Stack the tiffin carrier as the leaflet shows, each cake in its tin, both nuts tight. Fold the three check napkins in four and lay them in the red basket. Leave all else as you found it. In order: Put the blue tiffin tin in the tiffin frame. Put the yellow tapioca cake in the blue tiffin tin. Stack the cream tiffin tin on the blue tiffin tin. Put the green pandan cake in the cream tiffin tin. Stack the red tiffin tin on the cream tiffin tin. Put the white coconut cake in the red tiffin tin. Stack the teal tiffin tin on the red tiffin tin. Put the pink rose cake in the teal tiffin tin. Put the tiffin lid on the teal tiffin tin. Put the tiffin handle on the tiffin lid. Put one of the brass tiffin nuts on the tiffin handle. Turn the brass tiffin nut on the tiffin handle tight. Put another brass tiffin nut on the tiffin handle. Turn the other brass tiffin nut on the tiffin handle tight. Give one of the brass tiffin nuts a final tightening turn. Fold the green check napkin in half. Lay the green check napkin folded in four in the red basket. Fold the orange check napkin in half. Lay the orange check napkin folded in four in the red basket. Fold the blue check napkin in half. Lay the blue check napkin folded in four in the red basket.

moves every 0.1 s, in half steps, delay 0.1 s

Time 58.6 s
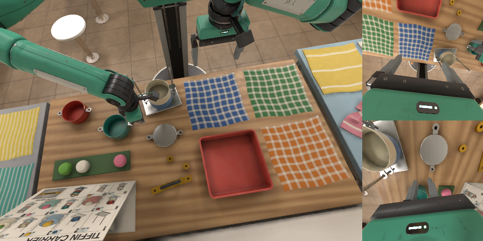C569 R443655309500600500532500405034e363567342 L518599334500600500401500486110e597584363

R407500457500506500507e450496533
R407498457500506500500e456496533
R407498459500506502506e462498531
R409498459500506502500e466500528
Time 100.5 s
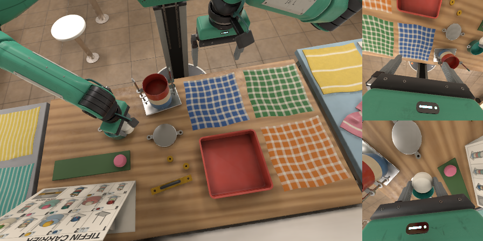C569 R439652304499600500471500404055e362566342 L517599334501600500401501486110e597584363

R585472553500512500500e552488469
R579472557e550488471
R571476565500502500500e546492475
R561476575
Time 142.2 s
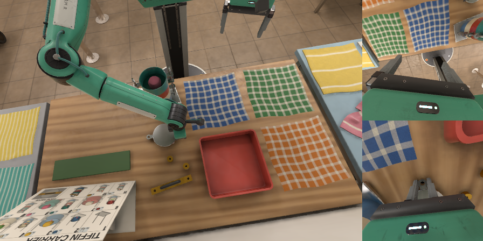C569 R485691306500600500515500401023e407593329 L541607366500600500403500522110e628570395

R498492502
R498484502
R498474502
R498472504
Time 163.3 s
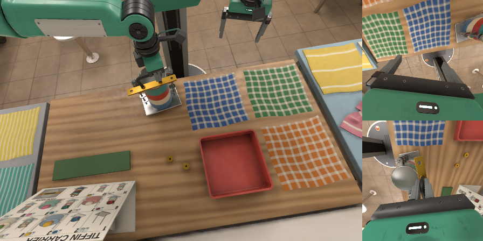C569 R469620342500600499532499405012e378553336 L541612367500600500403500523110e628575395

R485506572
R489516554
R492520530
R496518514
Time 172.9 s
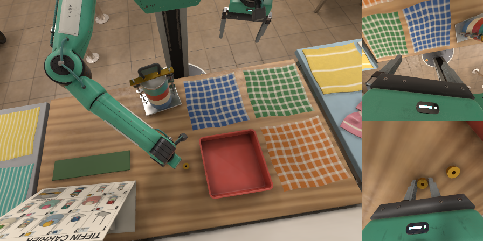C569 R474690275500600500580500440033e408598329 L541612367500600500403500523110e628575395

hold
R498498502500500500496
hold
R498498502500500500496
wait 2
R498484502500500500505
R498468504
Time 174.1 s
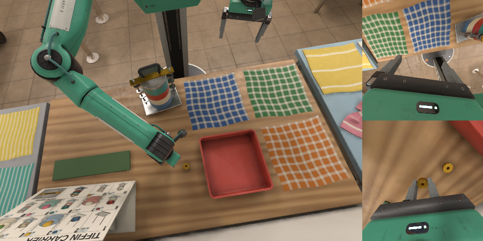C569 R474675277500600499580500440028e403589328 L541612366500600500403500523110e628575395

R505418552500494500500
R507424564502490500500
R507428568502488500500
R507430570502486500500
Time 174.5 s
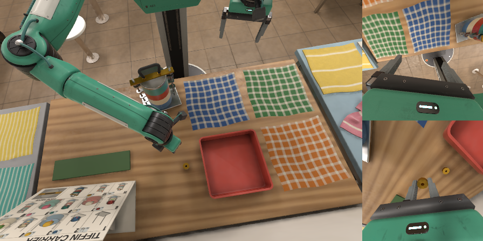C569 R476659288500600499583500445028e395579328 L541612367500600500403500523110e628575395

R509432572502484500500
R509432572502484500500
R509432570502484500500
R509430570502486500500
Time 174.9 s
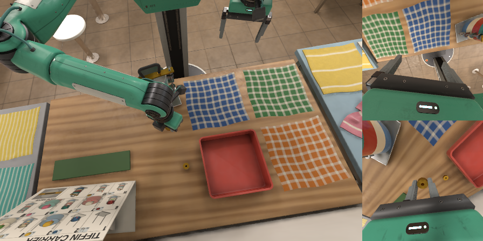C569 R478645303500600499589500455028e391571329 L541612367500600500403500523110e628575395

R509430570502486500500
R509432572500484500500e494460504
R509432572500484498500e498462504
R507434576502486500500e498464504
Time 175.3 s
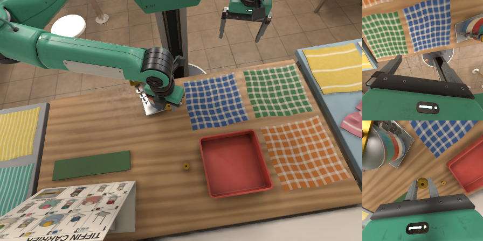C569 R480631317500600499593499464028e389563330 L541612366500600500403500523110e628575395

R503440578502490500500e500470504
R503448582502492500500e500470504
R499458588
R495470594500498500500
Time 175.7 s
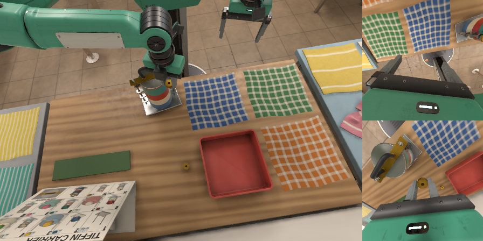C569 R480621334500600500595500470028e388556331 L541612367500600500403500523110e628575395

R491484598
R489494596
R489508582e508498498
R491520564e508506496
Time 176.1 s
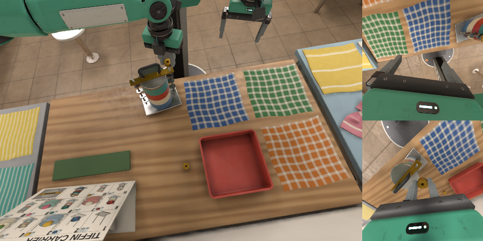C569 R479620353500600499595500470028e389554331 L541612367500600500403500523110e628575395

R495526538e510510496
R498522516
R498514504
hold
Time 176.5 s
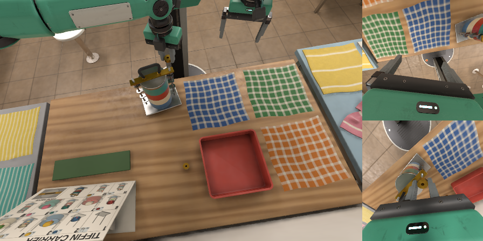C569 R478624357500600500595500470028e391556331 L541612366500600500403500523110e628575395

hold
hold
hold
R498502502
R498508502
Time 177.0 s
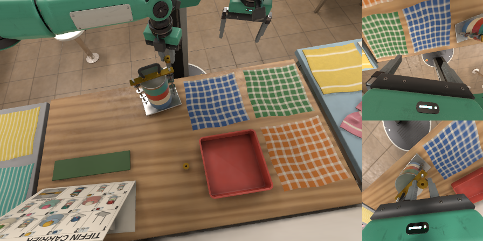C569 R478625357500600500595500470028e391556331 L541612367500600500403500523110e628575395

R498512502
R498510502
R498510502500498500500
R496510502
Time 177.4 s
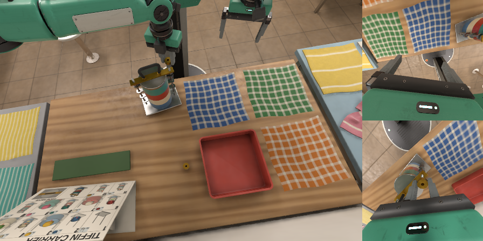C569 R478627357500600500596500471028e391558330 L541612366500600500403500523110e628575395

R496510502
R496510502
R498512504
R500510502
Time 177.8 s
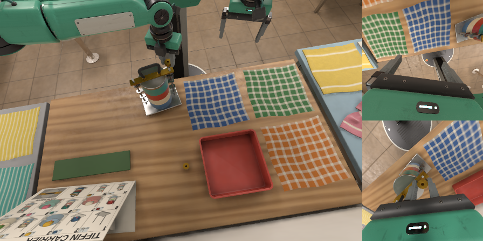C569 R478630358500600500596500471028e391559330 L541612367500600500403500523110e628575395

R500508502
R498508502
R498508502
R498506502
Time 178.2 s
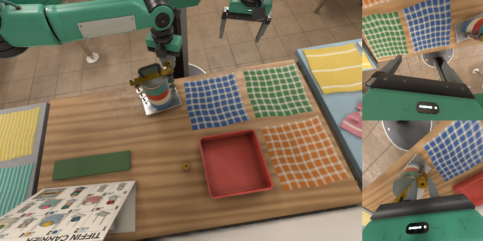C569 R478632358500600500596500471028e391561330 L541612367500600500403500523110e628575395

R498504502
R498504502
R498504502
R498504502
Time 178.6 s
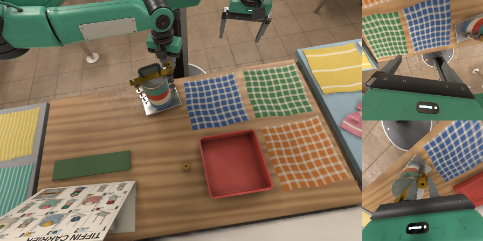C569 R478633357500600500596500471028e391561330 L541612367500600500403500523110e628575395

R498504504
R498502504
R498502504
R498504504
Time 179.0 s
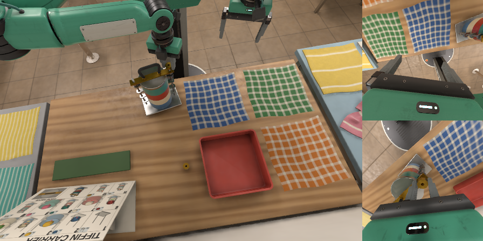C569 R478634357500600500596500471028e391562330 L541612366500600500403500523110e628575395

R498498502
hold
hold
hold
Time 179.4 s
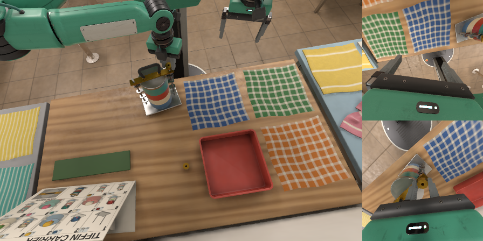C569 R478634357500600500596500471028e391562330 L541612367500600500403500523110e628575395

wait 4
R498500504500504500500
R498500504500514500500
R498502504500528500500
R498502504500542500500
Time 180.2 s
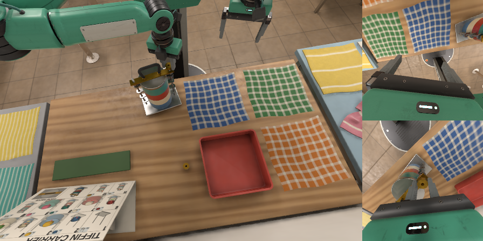C569 R478634357500600500592500462028e391562329 L541612366500600500403500523110e628575395

R500502504500556500500
R500500504500570500500
R498500504502582500500
R498500504502588498500
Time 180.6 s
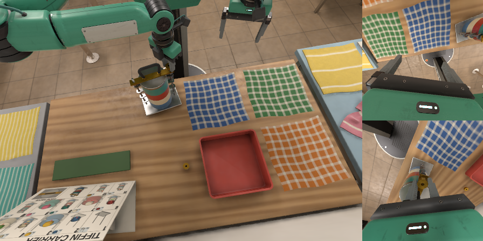C569 R478635357500600500564500423028e391564329 L541612366500600500403500523110e628575395

R498500504500588500500
R498500504500588500500
R500500504500588500500
R498502504500588500500
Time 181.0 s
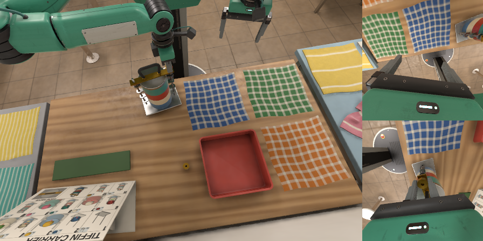C569 R478635357500600500507500400028e391565329 L541612366500600500403500523110e628575395

R498502504500584500500
R498500504502572500500
R498500504502560500500
R500500504500546500500
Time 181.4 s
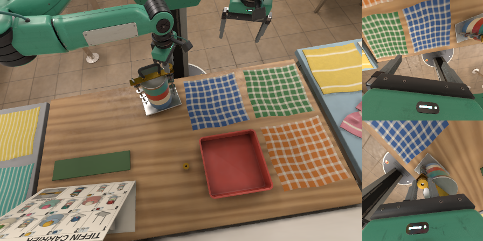C569 R478635357500600500455500411028e391567329 L541612366500600500403500523110e628575395

R500500504500530500500
R498502504500514500500
hold
hold
